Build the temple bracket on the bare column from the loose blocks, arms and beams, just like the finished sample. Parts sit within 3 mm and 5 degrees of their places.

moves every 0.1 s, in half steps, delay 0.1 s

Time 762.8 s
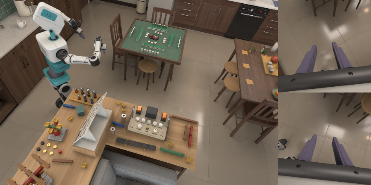C550 R428857690505591540599500487047e423800587 L366845743525591532578500438046e295791773

B565497456
R502500499 B567497454
B569497454
B571497453
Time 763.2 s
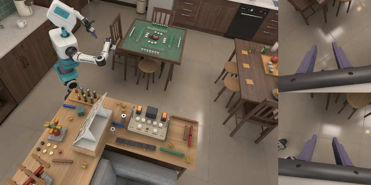C550 R458857689511591539596500473047e438800588 L404845750529591528569500427046e337791790

B571497452
B571497452
B571497452
B570497453
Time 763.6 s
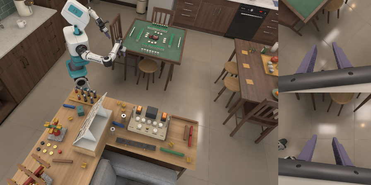C550 R485857684516591538592500461047e450800587 L439845753533591524559500419046e372791799

B569497454
B568497454
B566497455
B563497458
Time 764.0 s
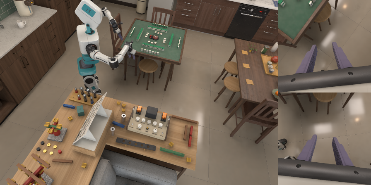C550 R517857674522591534584500446047e469800583 L483845749536591518545500411046e431791805

B559498460
B556498462
B552499465
B548499468
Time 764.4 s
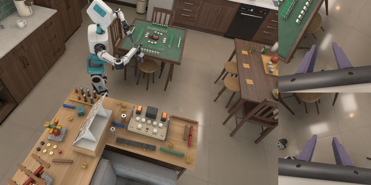C550 R539857663526591532578500437047e481800579 L515845741538591514534500406046e469791804

B544499470
B540499473
B535499477
B529499481
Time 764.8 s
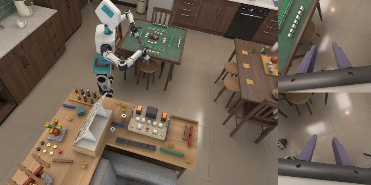C550 R554857654528591529572500430047e489800575 L536845734539591511526500403046e496791800

B523500484
R498498501 L497500502 B517500488
B512500492
B506500496
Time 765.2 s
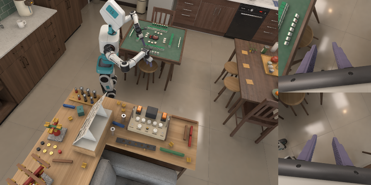C550 R561857649529591528569500428047e492800573 L546845730540591509522500402046e509791798

R498500501 B503500498
B505500496
B512500492
B518500487
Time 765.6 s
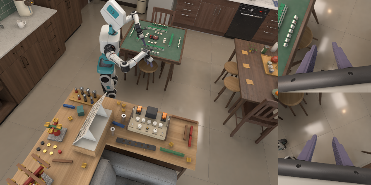C550 R562857647530591528568500427047e493800572 L549845728540591508520500402046e513791797

B524500482
L502500499 B530499478
B536499475
B540499471
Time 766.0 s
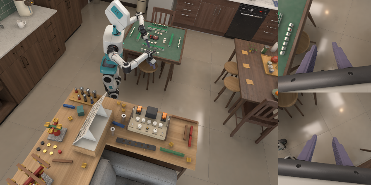C550 R572857639532591526563500422047e498800568 L564845720540591506514500401046e532791791

R502502499 B545499467
L499500498 B549498464
L501500497 B554498461
B558498458
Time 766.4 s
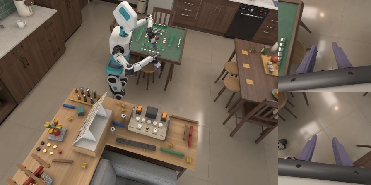C550 R587857623534591522554500416047e505800561 L587845705541591501503500400046e564791779

R502500499 B561498455
B563497453
B566497452
B568497450
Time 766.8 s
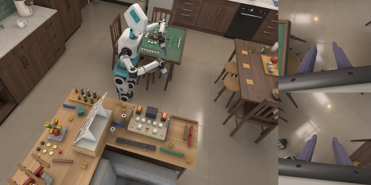C550 R603857600537591517541500409047e513800550 L616845681540591495488500401046e603791757

B570496449
B571496448
B571497448
R499502498 B571497448
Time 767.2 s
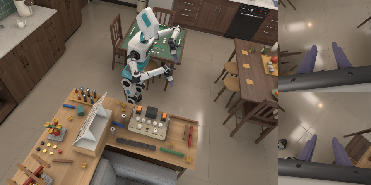C550 R617857572539591511526500403047e521800537 L643845649539591489472500404046e643791727

B570497448
B569496449
B568497451
B566497452
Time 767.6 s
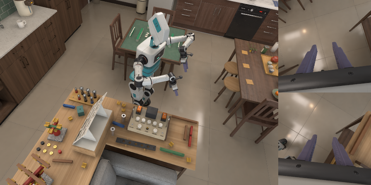C550 R626857542541591504510500401047e525800524 L664845615537591483458500409046e676791691

B563497453
B560497456
B557498459
B553499461
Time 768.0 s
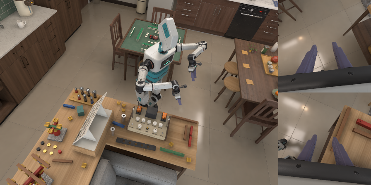C550 R630857515541591499496500400047e528800511 L678845582534591478445500416046e701791656

B548499464
B543498468
R498498501 B539499472
B534499475
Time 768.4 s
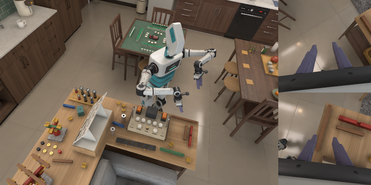C550 R631857495540591495486500401047e529800502 L685845557532591475437500422046e715791629

L501500502 B528500479
B522500484
R501498502 L499498503 B517500488
B511500492
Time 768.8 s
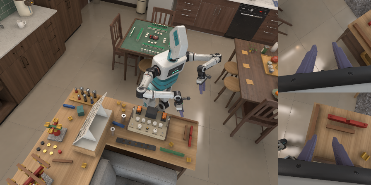C550 R631857485540591492481500402047e529800497 L688845544530591473433500426046e722791614

B505500496
hold
hold
hold
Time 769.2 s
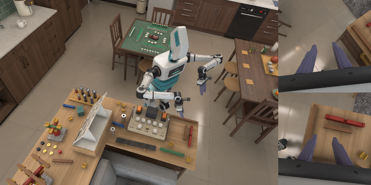C550 R630857484540591492480500402047e529800496 L688845543530591473432500426046e723791612

hold
hold
hold
B503500498
B513500492
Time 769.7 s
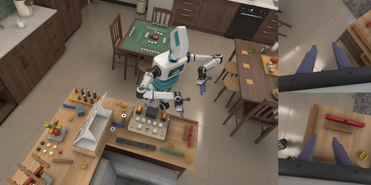C550 R630857484540591492480500402047e529800496 L688845542530591472432500426046e723791611

B525500484
B530499480
B524499485
hold
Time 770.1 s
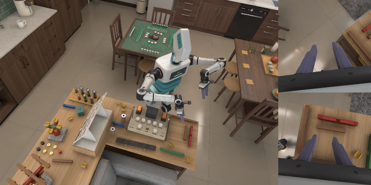C550 R630858472539591490475500403047e529800490 L691845527528592471429500430046e729791596

hold
hold
hold
hold
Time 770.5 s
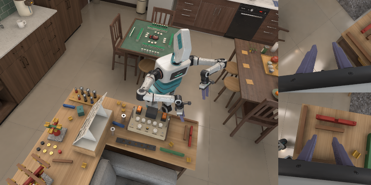C550 R630857473539591490475500403047e529800490 L691845528529591471429500430046e729791596

hold
hold
R490506485500500500497 L492510484500506500497
R480516465501500502500 L482522462500512500500
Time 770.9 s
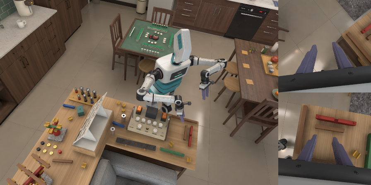C550 R629858472539591490475500403047e529800491 L690846527528591470427500431046e728791595

R468524447501500504500 L471534438500522500500
R460530431502500506500 L462544420500534500500
R451536417503502508500 L456552407498542501500
R445540409502502511500 L452556398498550501500
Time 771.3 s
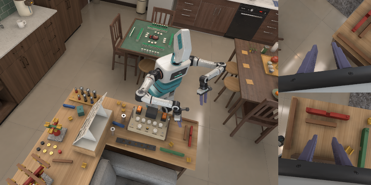C550 R621864457535593492475501403044e527804491 L682855510520592466413500450043e724797584

R444542407500500512500 L450558394498554501500
R445540409500500512500e522504490 L448558395497556499500
R443540409502502511500 L448558395497558499500
R444538407502502511500 L449558397498556501500e453540447
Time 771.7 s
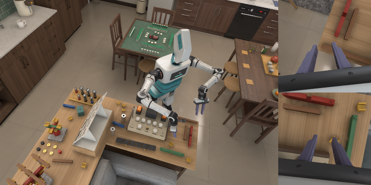C550 R608873436528596494475501403044e532806489 L671868487505592461400501490043e716807571

R449538414499500510500 L451554403497548502500
R454534423498500508500 L456550411496542501500
R461528437500502507500 L465542428497532499500
R472520449 L473530444497522502500
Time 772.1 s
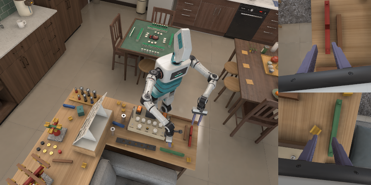C550 R598881419522598495474501403044e542809485 L662879468492592461402500522043e702814560

R483514466 L481518464497514502500
R491508482499500503500 L489510479497508499500
R496502491
hold
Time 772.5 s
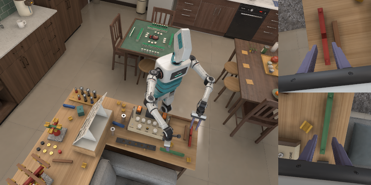C550 R595883414520598495474501403044e548811484 L659882462489592461404500529043e697817557

R500500500
hold
R500496500 L501496497
R502508499 L500506500
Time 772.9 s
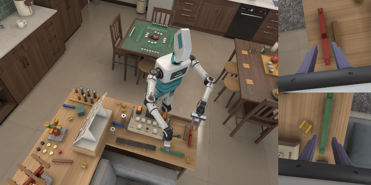C550 R595883414520598495474500403044e547810484 L659882462489591461404500529043e697817557

R503524501 L499524503
R502542503 L501544502
R501552502 L501554502
R500550500 L501550502
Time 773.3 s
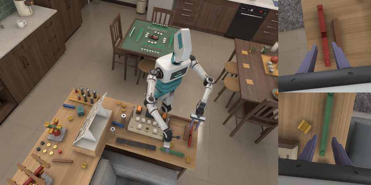C550 R595891414520598495474500403044e548814484 L659890463489591461404500529043e696821558

R500538500 L500538500
R500524500 L498524501
R500514500 L498514501
L500506500500498500500
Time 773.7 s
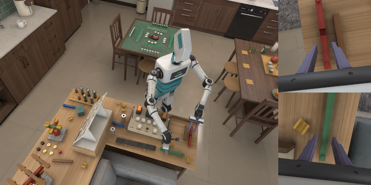C550 R595897414520598495474501403044e549817484 L659897463489591461404500529043e696824558

hold
hold
R500500500498500501465 L500498500500500500465
hold
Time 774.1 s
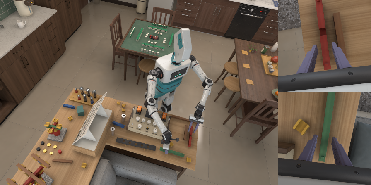C550 R595897414520598495474500403044e549817484 L659897463489591461404500528043e696824558

hold
hold
hold
hold
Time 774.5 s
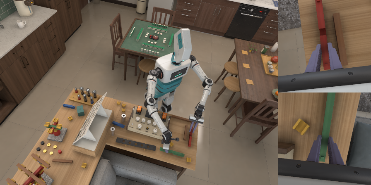C550 R595897414520598494474500403019e549817484 L659897463489591461404500528019e696824558

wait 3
L500502500
R500502500 L500504500
R500504500 L500506500
hold
hold
R500490500 L500492500
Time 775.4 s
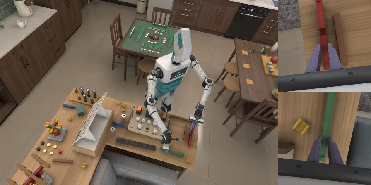C550 R595897414520598494474499403019e549817484 L659897463489591461404500528019e695824558

R502472503 L503474501
R510444512499502498500 L509444511500498500500
R519426528502504499500 L518426527500496500500
R536420551502506499500 L531414544500492500500
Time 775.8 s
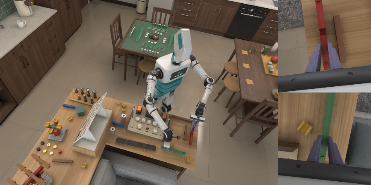C550 R597887417520598494473500404019e544812485 L661886465490591460403501526019e701819560

R552422571500508500500 L544414560501490502500
R556426583500508500500 L552416571501488502500
R559430586502508499500 L553418578501488502500
R560434585502510499500e501460504 L555420576501488502500
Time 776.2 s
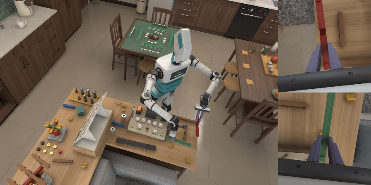C550 R609870435520598492467499406019e537803487 L672867480493591459402500517019e716808572

R560434585503510501500 L555422576503486501500
R561432586503510501500 L556424578502486499500
R561432586502510499500 L556422578500488500500
R561434586502510499500 L555422576503488501500
